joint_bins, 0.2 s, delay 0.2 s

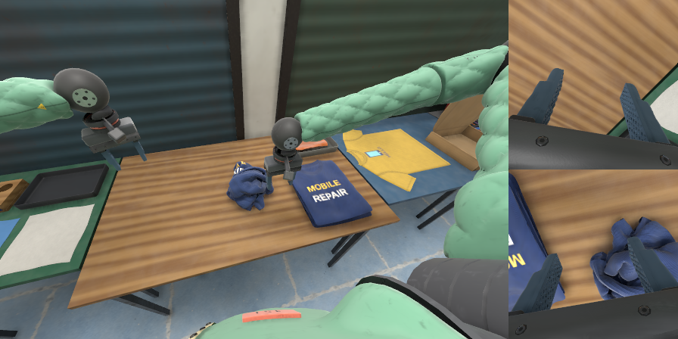R joints 110 55 -124 138 85 -70 81, 513 -206 1012, 0 0 -100, -1 100 0, 70. L joints 100 59 -96 127 -84 89 -92, 613 245 1132, 0 0 -100, -35 94 0, 61. Torso joints 747. Base. Head -14 46. Camera 140 -16 1507, 67 -17 -72, -25 -97 0

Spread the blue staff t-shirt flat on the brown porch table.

128 128 128 128 128 128 128 162 128 128 128 128 128 128 128 141 128 127 146 128 128 128
